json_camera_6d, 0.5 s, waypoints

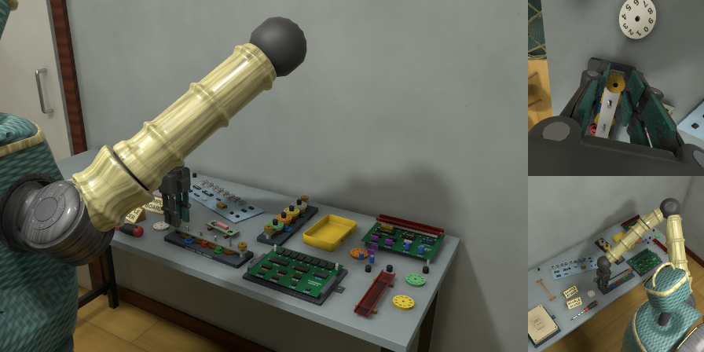R -252 118 1435, 0 92 38, 62 -30 73, 27. Base. Camera 715, 0 -93 -38
{"arm": {"position": [-0.252, 0.118, 1.435], "rotation": [-0.788, -0.234, 0.569, 0.616, -0.304, 0.727], "gripper": 0.027}, "base": [0.000, 0.000, 0.000]}

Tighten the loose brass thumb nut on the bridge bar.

{"arm": {"position": [-0.251, 0.119, 1.435], "rotation": [-0.094, -0.385, 0.918, 0.996, -0.037, 0.086], "gripper": 0.017}, "base": [0.000, 0.000, 0.000]}
